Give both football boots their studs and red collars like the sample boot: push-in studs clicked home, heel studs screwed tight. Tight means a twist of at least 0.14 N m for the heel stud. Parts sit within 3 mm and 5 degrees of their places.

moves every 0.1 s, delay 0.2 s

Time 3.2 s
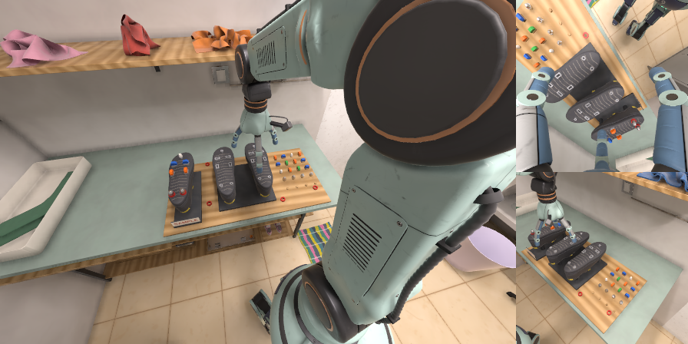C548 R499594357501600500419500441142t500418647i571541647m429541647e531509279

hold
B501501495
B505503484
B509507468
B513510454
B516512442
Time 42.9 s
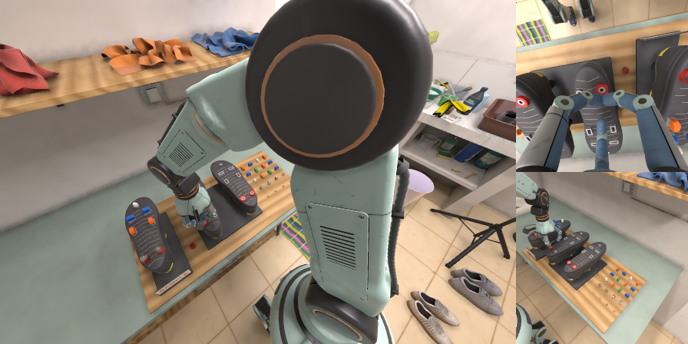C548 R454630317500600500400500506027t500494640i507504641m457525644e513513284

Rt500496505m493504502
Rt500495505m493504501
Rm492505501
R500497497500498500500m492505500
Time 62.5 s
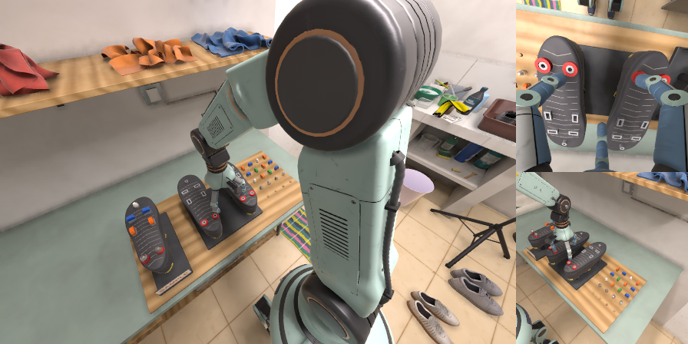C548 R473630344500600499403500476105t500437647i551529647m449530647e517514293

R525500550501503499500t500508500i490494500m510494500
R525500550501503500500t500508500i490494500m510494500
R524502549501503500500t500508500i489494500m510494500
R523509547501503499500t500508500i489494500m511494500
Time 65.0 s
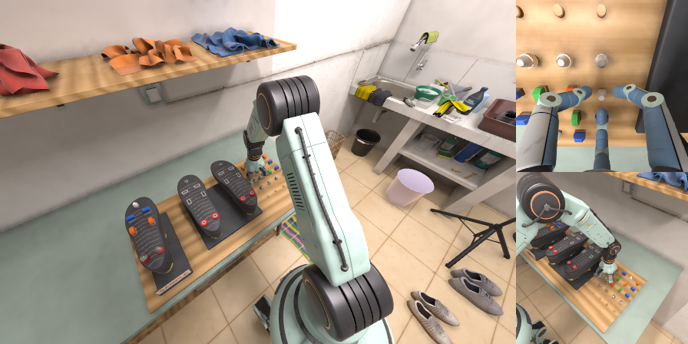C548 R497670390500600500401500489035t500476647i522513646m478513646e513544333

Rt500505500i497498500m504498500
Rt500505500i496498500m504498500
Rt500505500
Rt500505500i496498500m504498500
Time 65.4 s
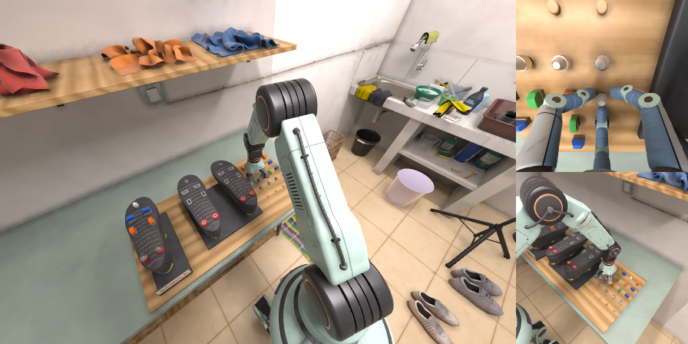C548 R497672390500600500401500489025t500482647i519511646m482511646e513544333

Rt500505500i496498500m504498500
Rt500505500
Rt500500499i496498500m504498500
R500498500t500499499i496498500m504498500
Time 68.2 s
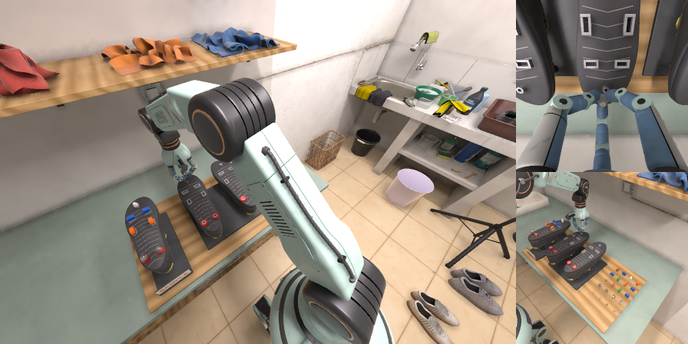C548 R428631363501600500401501489010t500489646i512508646m488507646e489537309

hold
hold
hold
hold
hold
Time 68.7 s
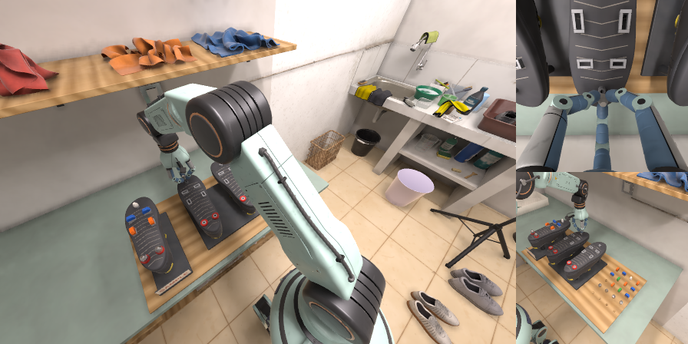C548 R427631362500600500401500489010t500489646i512508646m488507646e489537310

R501501500
R502502500
R502503500
R501504500
R500505500
R500506500t500512493m515493491
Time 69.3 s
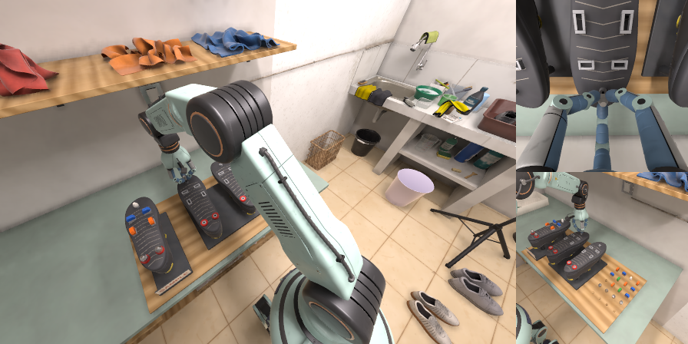C548 R428632362500600500401500489010t500489646i512508646m488507646e489537310

R500506500
R500505500
R500505500i485493492
R500505500
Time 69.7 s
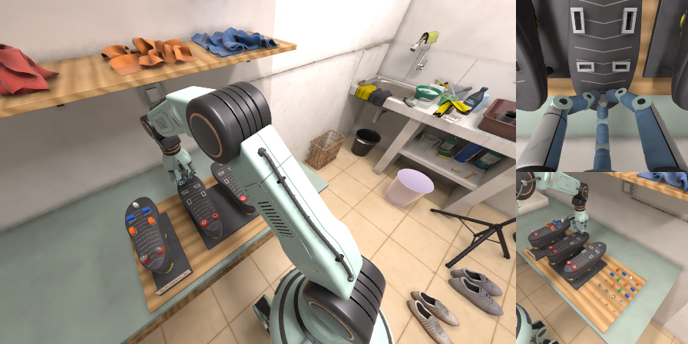C548 R428635362500600500401500489010t500489645i512508646m489508646e488538310

R500506500
R500508500t500511494m514493492
R500510500
R499511500
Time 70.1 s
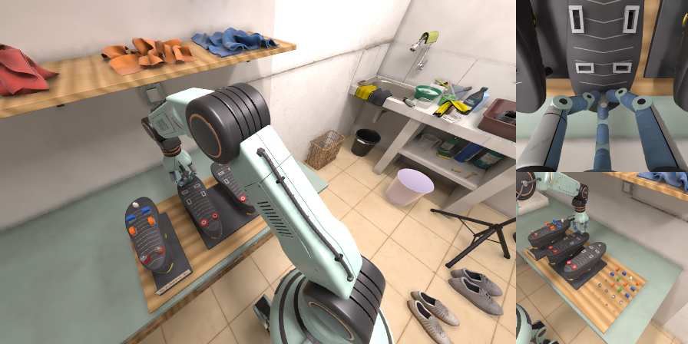C548 R427636363500600500401500489010t500490645i512508646m489508645e488539311

R499513501i486490492m514490492
R499500501
hold
hold
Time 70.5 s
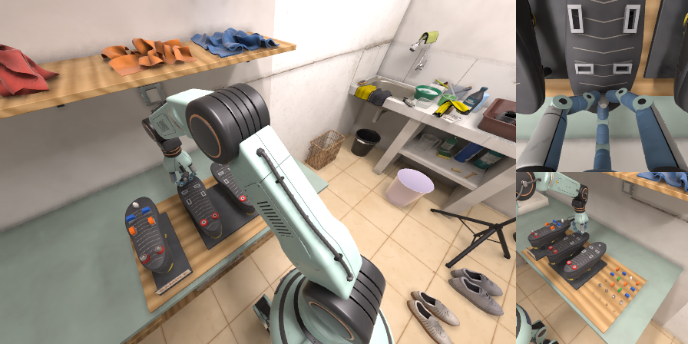C548 R427636363499600500401499489010t500489645i512508645m489508645e487539311

hold
R500502500
hold
R500501500
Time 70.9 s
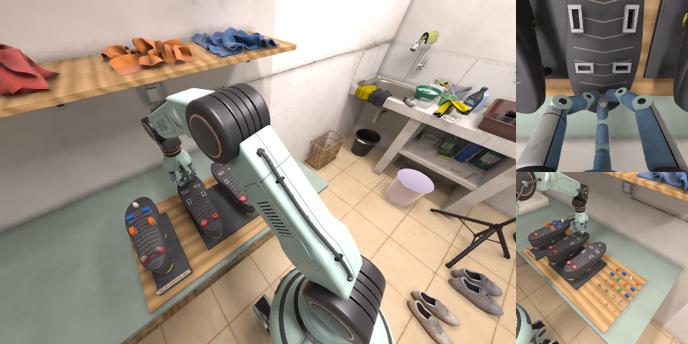C548 R428636362500600500401500489010t500489645i512507646m489507645e488539310

R500499500
R500498500
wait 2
R500498500t500507497i491495496m508495496
Rt500501500i499500500m501499500
R500497500t500498500i502501500m498501500
R501497500t500496499i503502499m497502499
R501496500t500490499i508504499m492505499
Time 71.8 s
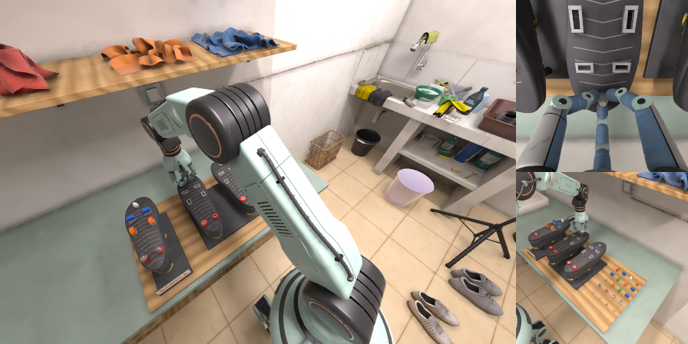C548 R428635362500600500401500489013t500487646i514508647m487508646e488538310

R500495500t500485500i512507500m488507500
R500491500t500488501i509505501m490505501
R501487501
R508489508
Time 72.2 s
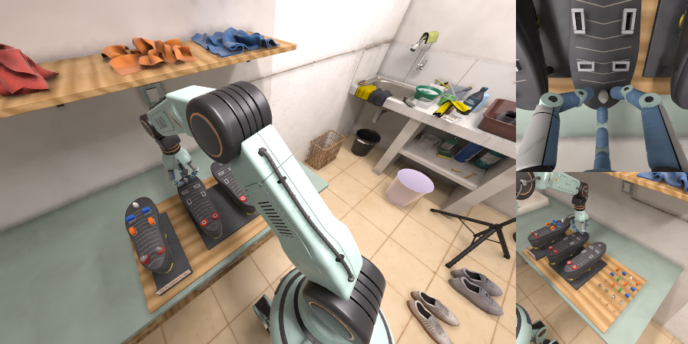C548 R428632362500600500401500489038t500473646i524514646m477514646e489537310

R516493516
R525496525
R532498532
R537499537
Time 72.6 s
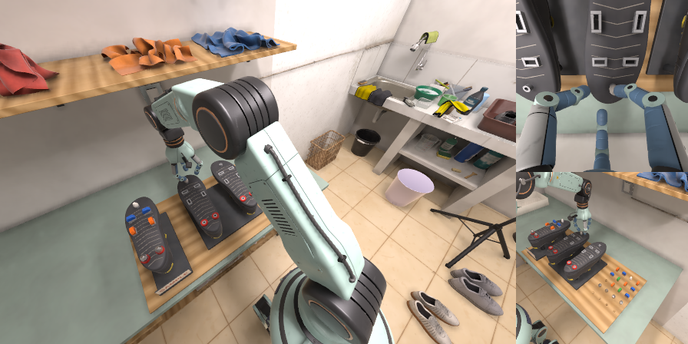C548 R435629369500600500401500489041t500471646i525514647m475514646e493536312

R539499539
R540499540
R540499540
R541500540
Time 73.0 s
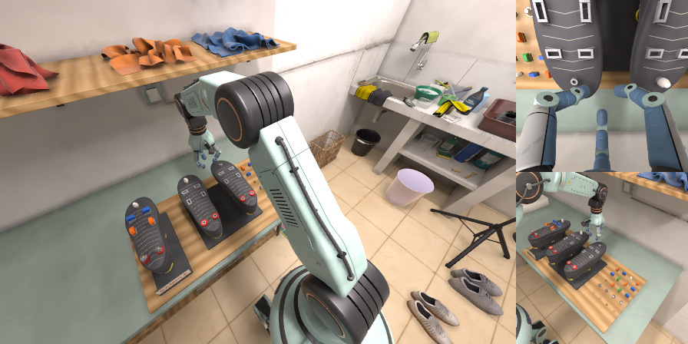C548 R452628386500600499401499489041t500471646i525514647m475514646e499537319

R541503540
R538512538
R533524534
R527537527
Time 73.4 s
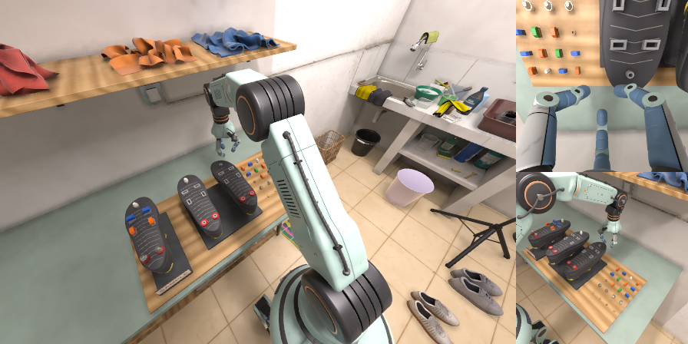C548 R469630403500600499401500489041t500471646i525514647m475514646e506542328

R520546520
R513551513
R507550507
R503541503
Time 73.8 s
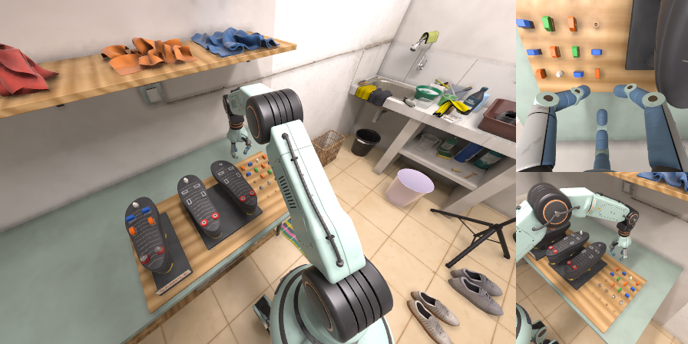C548 R479649412500600499401500489041t500471646i525514647m475514646e508553337

R501531501
R501519500501500500500
R500511500
R500504500
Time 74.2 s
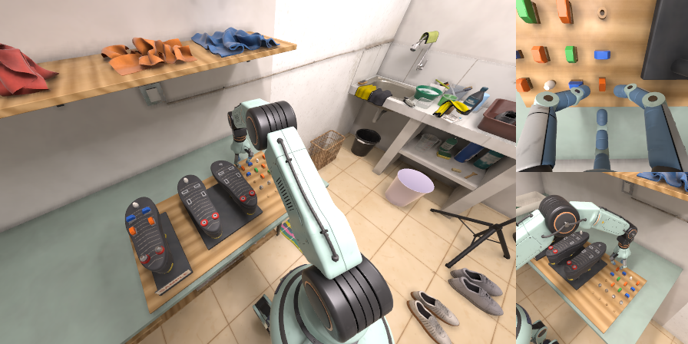C548 R480663413500600499401500489041t500471646i525514647m475514646e507560341

hold
hold
hold
hold
hold
